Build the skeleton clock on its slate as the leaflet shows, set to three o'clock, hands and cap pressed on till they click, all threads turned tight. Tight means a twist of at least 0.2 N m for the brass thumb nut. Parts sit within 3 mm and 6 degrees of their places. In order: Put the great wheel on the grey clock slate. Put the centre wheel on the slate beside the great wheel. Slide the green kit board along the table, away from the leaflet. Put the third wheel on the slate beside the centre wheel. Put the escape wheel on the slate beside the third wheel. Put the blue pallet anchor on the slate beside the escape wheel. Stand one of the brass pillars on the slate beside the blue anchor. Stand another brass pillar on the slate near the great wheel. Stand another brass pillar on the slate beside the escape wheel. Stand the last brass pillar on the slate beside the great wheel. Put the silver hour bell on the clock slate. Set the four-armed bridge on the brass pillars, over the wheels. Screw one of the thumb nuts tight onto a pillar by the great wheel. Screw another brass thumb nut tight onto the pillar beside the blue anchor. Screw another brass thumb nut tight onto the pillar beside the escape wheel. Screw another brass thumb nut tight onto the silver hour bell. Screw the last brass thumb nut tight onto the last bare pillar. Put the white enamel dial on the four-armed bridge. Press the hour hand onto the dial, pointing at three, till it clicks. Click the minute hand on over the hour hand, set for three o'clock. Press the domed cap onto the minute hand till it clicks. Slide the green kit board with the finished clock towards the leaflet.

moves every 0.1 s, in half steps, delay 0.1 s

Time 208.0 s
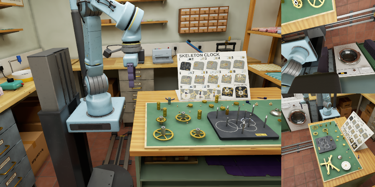C523 R490552409500600500494500400072e445485475

hold
R505512502
R515528505500500500460
R527550509500500500460
R537568514500500500462
R542578516
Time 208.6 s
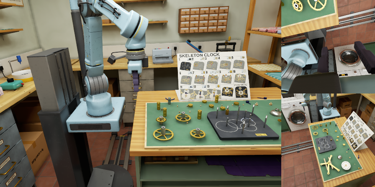C523 R495560410500600500494500400046e447485473

R545586517
R544588515
R544586515500500500500
R545586517
R547584516
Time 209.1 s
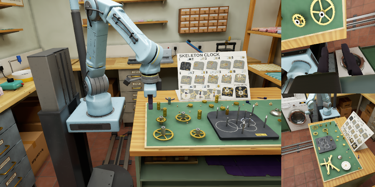C523 R507584415500600500494500400027e456489464

R542580516
R537572514
R530558512500500500500
R522542509
R512524504
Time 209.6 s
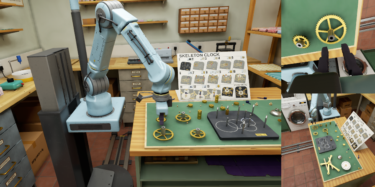C523 R517603419500600500494500400027e468497455

R504508500
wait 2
R500500500
R499504498
R501510497
R501512497
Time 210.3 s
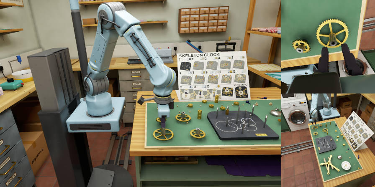C523 R518606419500600500494500400027e471498454

R502512499
R500520500
R500526500
R499520498
R499510498
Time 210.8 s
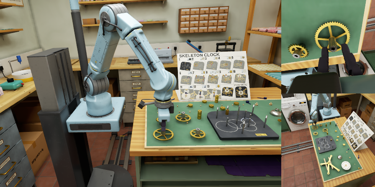C523 R519611419500600500494500400027e473500452

hold
hold
R500498500500500500472
hold
hold
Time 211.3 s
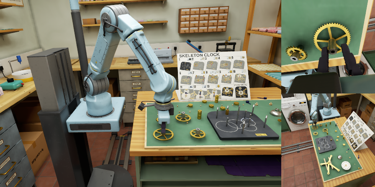C523 R518612418500600500494500400025e474501451

hold
hold
hold
hold
hold
R502478499
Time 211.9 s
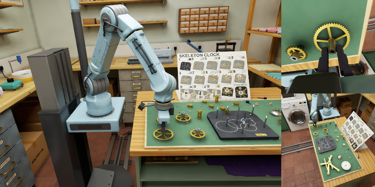C523 R518612418500600500494500400017e474501451

R509454501
R533438502
R563438504500502500500
R589452505
R601470507
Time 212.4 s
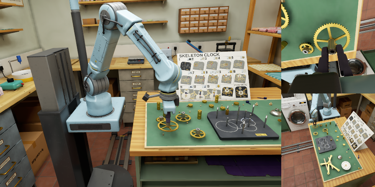C523 R526600419500600500494500400017e473498455

R607484506500502500500e555536488
R610490508
R609494506
R610494508500502500500
R611494505
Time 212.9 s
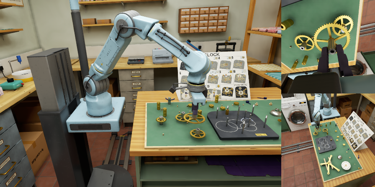C523 R554595421500600500493500400017e489508454

R607496506499502498500
R603498506
R589500505
R568504504500502500500
R546508502
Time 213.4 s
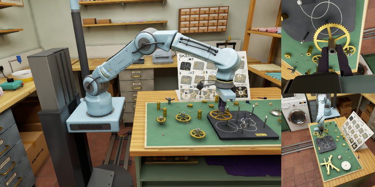C523 R582594424500600500491500400017e508527454

R522506500
R506502500
hold
hold
hold
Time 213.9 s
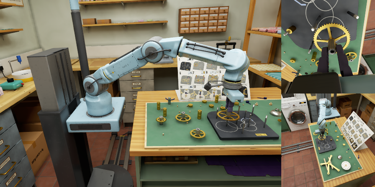C523 R588595424500600500490500400017e514534455

R500502500
R502504499
R502508499
R500510500
R500510500
R500510500
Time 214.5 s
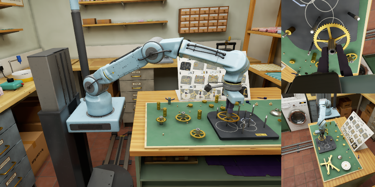C523 R589597424500600500490500400017e514535454

R500510500
R500510500
R500510500
R500512500
R500512500
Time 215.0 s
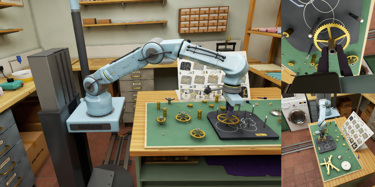C523 R589600424500600500490500400017e514536454

R500512500
R498510501
R500510500
R500510500
R500512500
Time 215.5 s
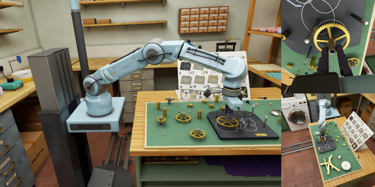C523 R589603424500600500490500400017e514537454

R500510500
R500508500
R500510500
R500510500
R500510500500500500510
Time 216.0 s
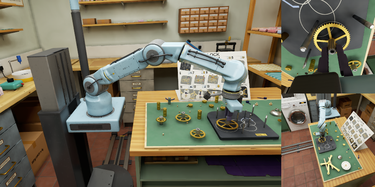C523 R589606424500600500490500400017e515538453

R500506500500500500507
hold
hold
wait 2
R499498503
R500492504
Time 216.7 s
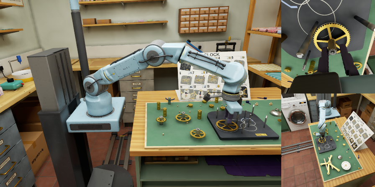C523 R589608424500600500490500400024e515538453

R501474502
R498456501499500498504
R479446512500500496500
R460448524500498494500
R446466531498498490500
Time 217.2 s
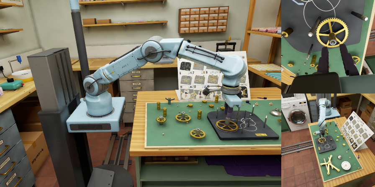C523 R587600426501600500490500400024e512532455

R438492539499498487500
R431506543499500487500
R425512545499500487500
R420518549499498487500
R417520551499498485500
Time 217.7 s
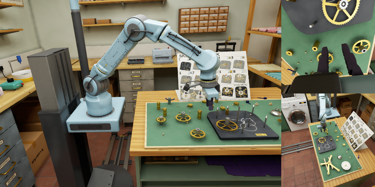C523 R570597436513599499491500400028e494510459

R420520548499498485500
R423522546499498487500
R437522537498498490500
R459522526499498492500
R478518515500498494500
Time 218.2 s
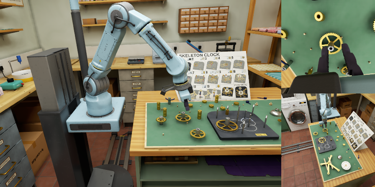C523 R549603447525597498493500400028e479497465

hold
R498502501
hold
hold
R501506497
R501510497
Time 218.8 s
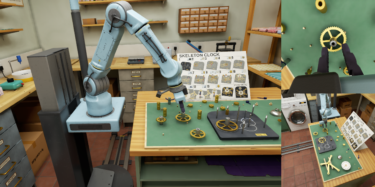C523 R546605449528596498494500400028e477497465

R501512497
R500514500
R500520500
R500524500
R499520498
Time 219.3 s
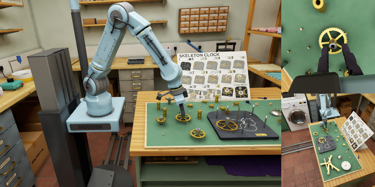C523 R546609449528596498494500400028e480498463

R499510498
R499502498
hold
R500500500500500500472
hold
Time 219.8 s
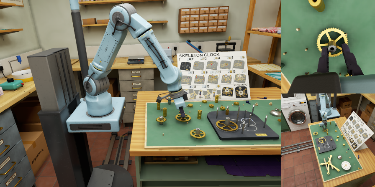C523 R546612448528596498494500400028e481500462

hold
hold
hold
hold
hold
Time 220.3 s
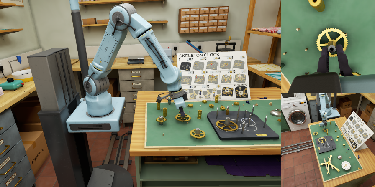C523 R546612448528596498494500400017e481500462

hold
R502478499
R504454499
R511430494
R526418490
R547420482
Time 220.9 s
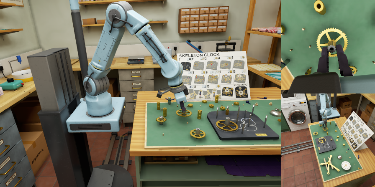C523 R547603448528596498494500400017e477496465

R567432475e511508489
R583452466
R590468462
R594480465
R597486463500498500500
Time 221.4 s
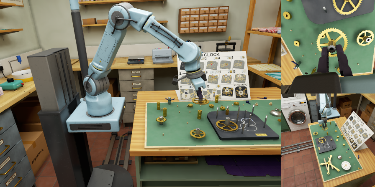C523 R566586441527596499494500400017e482500462

R597490461
R595488462
R590490466
R580494468
R559502475
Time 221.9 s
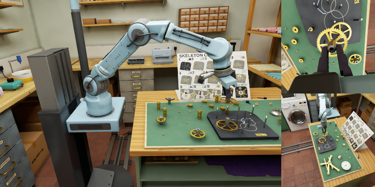C523 R592583432527596499495500400017e502518457

R539506483
R519504493
hold
hold
hold
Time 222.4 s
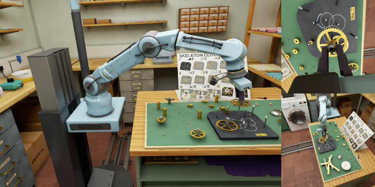C523 R601584428527596499495500400017e510529455

hold
R500500500
R500502500
R500506500
R500510500
R500510500
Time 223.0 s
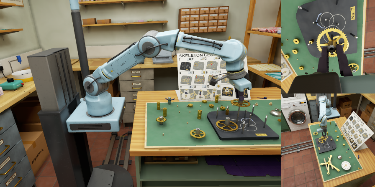C523 R601585428527596499495500400017e510529455

R500508500
R500504500
hold
hold
R500518500
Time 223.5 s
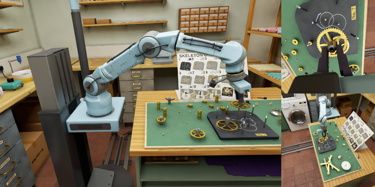C523 R601587428527596499495500400017e510529455

R500536500
R500544500
R500540500
R500542500
R500542500
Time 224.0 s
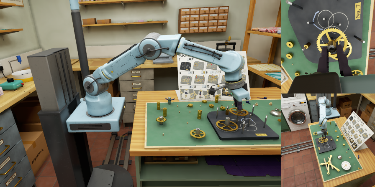C523 R601596428527596499495500400017e511531454

R500542500
R500538500
R500522500
R500506500
hold
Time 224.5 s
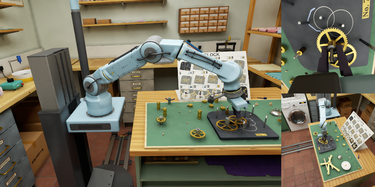C523 R601605428527596499495500400017e512534453

hold
R500500500
R500502500
R500504500
R500508500
R500510500
R500510500500500500510
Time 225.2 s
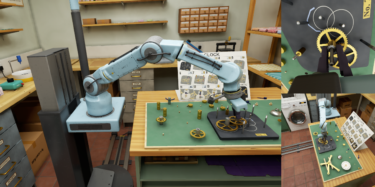C523 R601607428527596499495500400017e512534453

R500504500500500500507
hold
hold
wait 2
R499498503
R500492504
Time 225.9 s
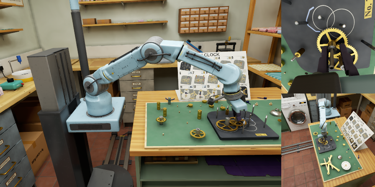C523 R601607428527596499495500400024e513535452

R501474504
R500456500
R499434498
R501414497500500500476
R499404498
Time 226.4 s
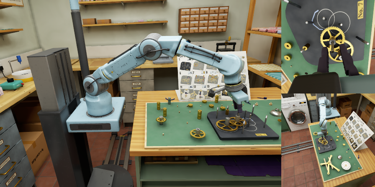C523 R601595428527596499495500400024e511531454

R491408493
R465432475500500504500
R439464457500500511500
R426498445502500512500
R423520444502500512500
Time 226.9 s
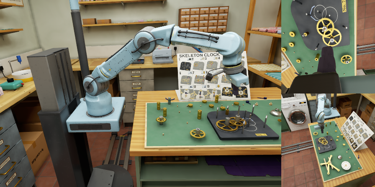C523 R592578422523597499495500400000e506524454

R421532444501500513500
R421538444501500513500
R421538444501500513500e464492467
R424538445501500513500
R424538445501500513500
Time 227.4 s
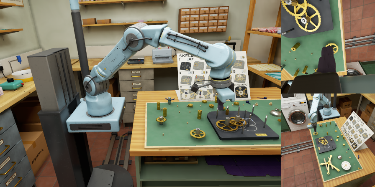C523 R570587406511599499495500400000e496519446

R427536448500500511500
R430536452502500510500
R441532458502500510500
R459530471501500508500
R477526483500500504500
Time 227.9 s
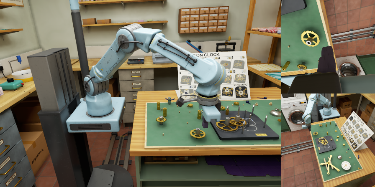C523 R553597392502600500495500400000e489520438

R488514492499500503500
R497504497
hold
hold
B500501500
B500508500
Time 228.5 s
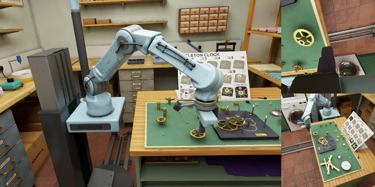C523 R550600391500600500495500400000e489521437

B500520500
B500534500
B500546500
B500553500
B499556500
